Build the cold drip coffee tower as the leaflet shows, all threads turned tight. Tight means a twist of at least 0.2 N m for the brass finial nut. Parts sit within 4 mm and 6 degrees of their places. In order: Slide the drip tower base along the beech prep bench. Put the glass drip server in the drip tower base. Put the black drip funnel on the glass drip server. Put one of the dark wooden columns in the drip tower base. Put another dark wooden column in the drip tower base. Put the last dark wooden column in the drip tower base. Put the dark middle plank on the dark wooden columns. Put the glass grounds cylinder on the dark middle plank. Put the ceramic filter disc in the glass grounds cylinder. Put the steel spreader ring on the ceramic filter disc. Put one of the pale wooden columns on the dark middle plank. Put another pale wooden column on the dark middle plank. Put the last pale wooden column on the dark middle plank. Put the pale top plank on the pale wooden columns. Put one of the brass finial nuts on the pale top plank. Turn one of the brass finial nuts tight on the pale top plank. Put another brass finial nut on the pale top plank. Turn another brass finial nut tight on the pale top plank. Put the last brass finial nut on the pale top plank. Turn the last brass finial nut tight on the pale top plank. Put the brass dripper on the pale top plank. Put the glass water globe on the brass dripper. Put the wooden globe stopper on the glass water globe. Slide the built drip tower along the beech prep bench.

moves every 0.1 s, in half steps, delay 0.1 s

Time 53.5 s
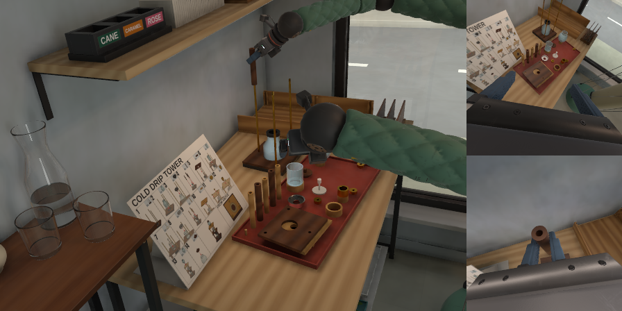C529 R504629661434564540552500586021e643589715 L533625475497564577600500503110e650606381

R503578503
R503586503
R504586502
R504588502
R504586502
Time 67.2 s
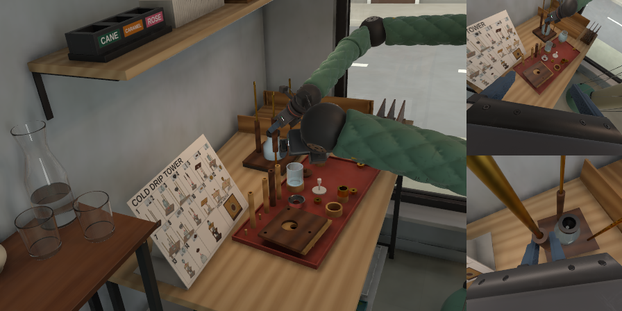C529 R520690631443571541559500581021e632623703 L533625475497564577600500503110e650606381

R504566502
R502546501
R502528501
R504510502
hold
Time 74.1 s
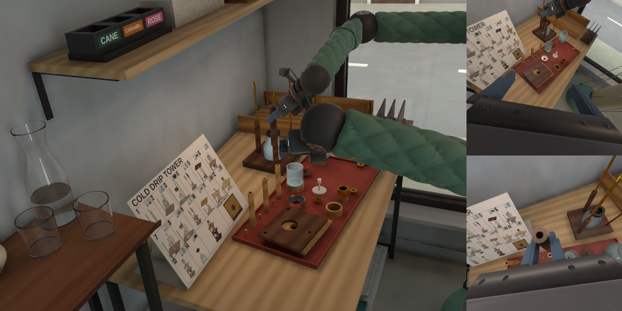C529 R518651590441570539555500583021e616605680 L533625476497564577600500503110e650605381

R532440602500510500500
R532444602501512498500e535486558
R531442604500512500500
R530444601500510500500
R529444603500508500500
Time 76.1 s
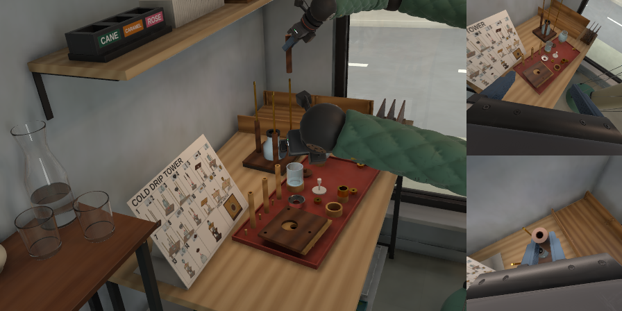C529 R538619661447571547566500575021e656593726 L533625475497564577600500503110e650606381

R503498503
hold
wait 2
R504514502
R504530500
R502534501503500499500
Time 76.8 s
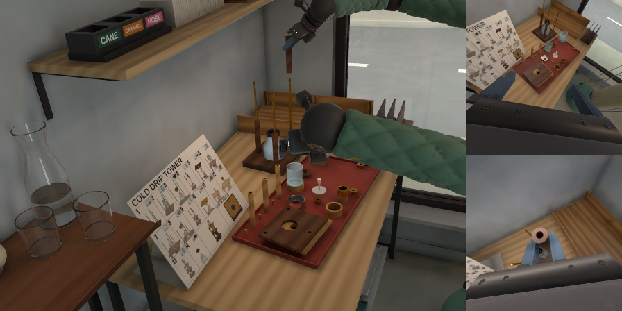C529 R538620661447571547566500575021e656593727 L533625475497564577600500503110e650606381

R502526501
R504524502
R504528502
R504544502
R504564502
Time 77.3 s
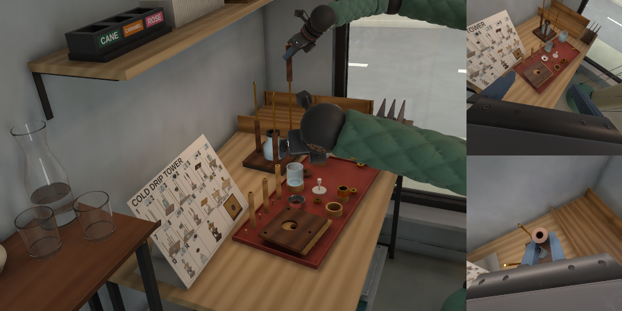C529 R538628661447570548566499575021e655597727 L533625475497564577600500503110e650606381

R503580503
R503584503
R504586502
R504588502
R504588502
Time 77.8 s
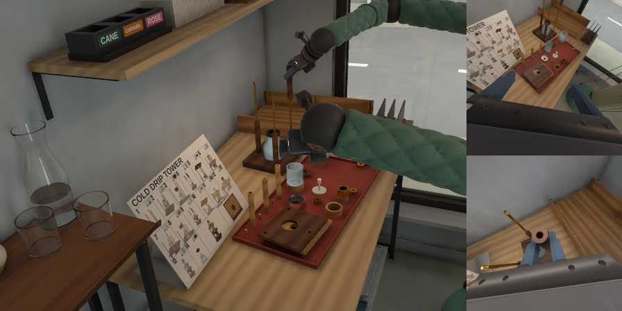C529 R538651661447570548566499575021e655608727 L533625476497564577600500503110e650606381

R504588502
R504588502
R504588502
R502586501
R502588501
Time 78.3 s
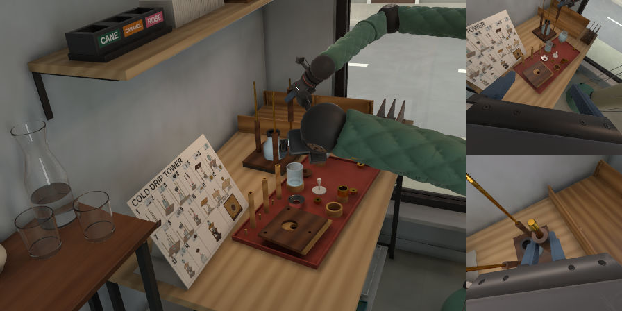C529 R538672661447570548566499575021e654616726 L533625475497564577600500503110e650606381

R502586501
R504586502
R504580502
R504566502
R504546502
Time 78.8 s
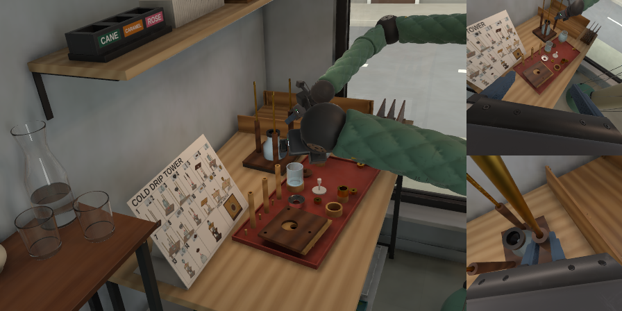C529 R538697661447570548566499575021e653628724 L533625476497564577600500503110e650606381

R504526502
R502510501
hold
hold
hold
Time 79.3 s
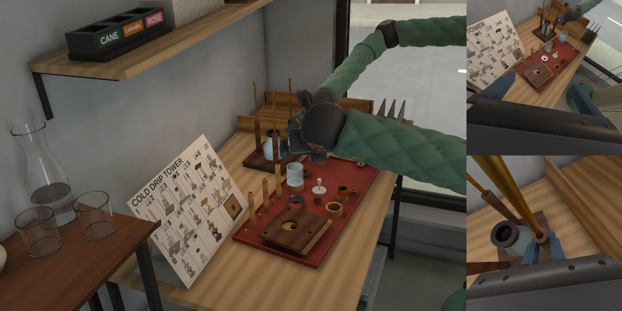C529 R538702661447570548566499575021e653630723 L533625475497564577600500503110e650606381

R501498503
hold
hold
hold
R502498501500500500511
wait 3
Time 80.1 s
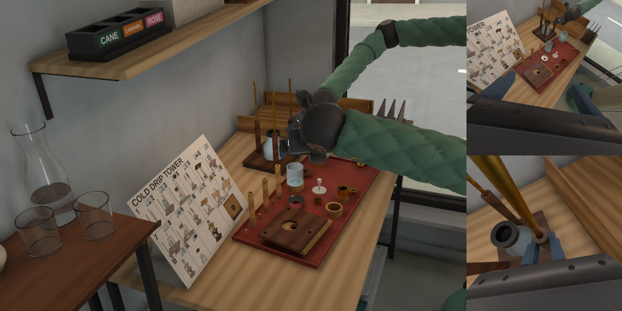C529 R538702661447570547566499575021e653630723 L533625476497564577600500503110e650606381

hold
hold
hold
R515482491
R528466479
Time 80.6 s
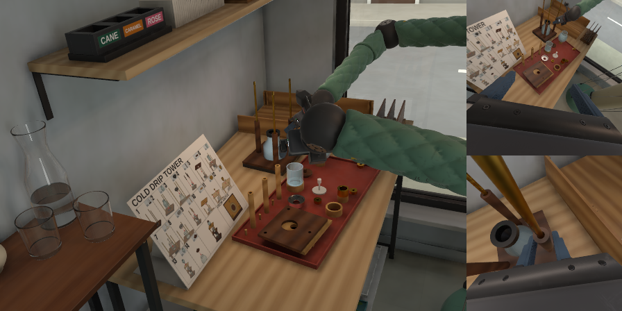C529 R539701660447570547566499575032e653630723 L533625476497564577600500503110e650606381

R533458466498500499500
R533458451496498498500
R521468427495498496500
R509482404494500493540
R497494386491498490540
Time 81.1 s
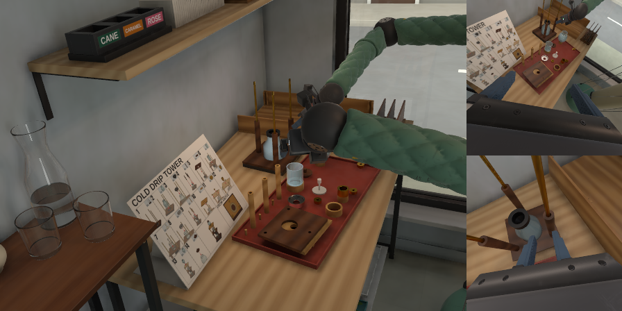C529 R545693647448573545565500576032e651628722 L533625475497564577600500503110e650606381

R490504388490498487540
R487510384490498487540
R485514388490498487519
R486514386488498487500
R487514391488498487500
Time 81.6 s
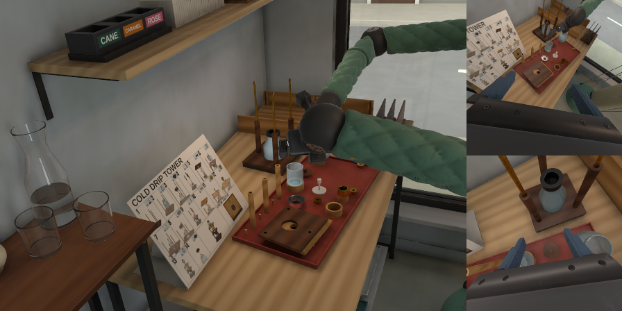C529 R541696614457582537564499577077e631632700 L533625476497564577600500503110e650606381

R486516386486496486500
R484516387486496486500
R484516385488496487500
R485518388488498487500
R484516387488498487500
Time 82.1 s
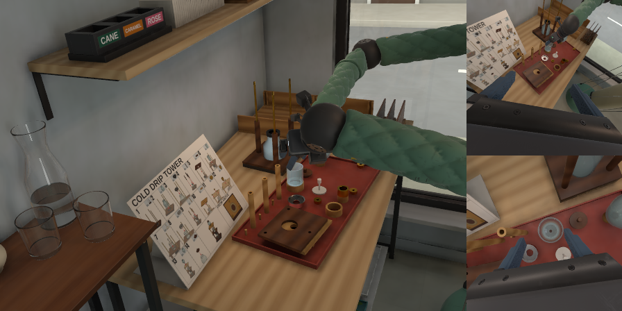C529 R536701587467590528562499579077e621636683 L533625475497564577600500503110e650606381

R483514389488496487500e463532394
R480514386487496488500
R477516389489498489500
R473514392491498490500
R471514393491498490500
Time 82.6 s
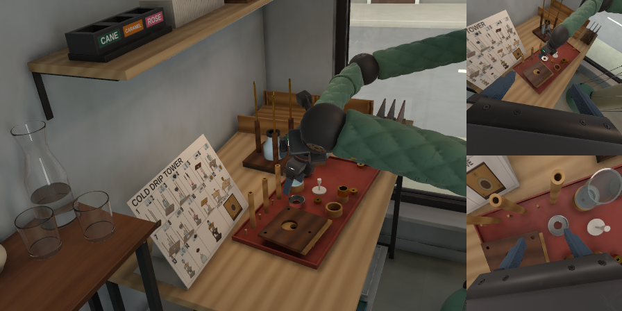C529 R529706554479596517560499580077e610643652 L533625475497564577600500503110e650606381

R467514391490498492500
R465512395493498495500e485518362
R466510399496498498500
R466510404
R472508426
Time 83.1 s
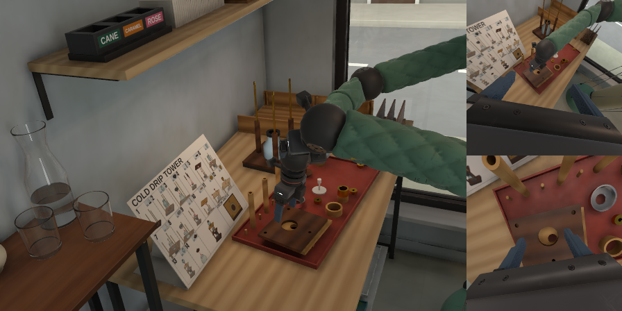C529 R520710527484598513559499581077e606644621 L533625475497564577600500503110e650606381

R480504449499500502500
R489500478
R497496492
hold
hold
